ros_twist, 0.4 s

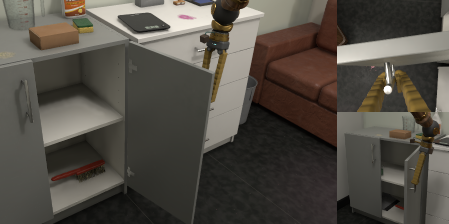R 786 486 717, -21 7 -97, 46 89 -4, 11. Camera -451 446 1392, 84 12 -52, 18 -98 7

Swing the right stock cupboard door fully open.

twist: {linear: {x: 0.006, y: -0.003, z: 0.000}, angular: {x: 0.01, y: 0.01, z: 0.02}}
gripper: {position: 0.051}
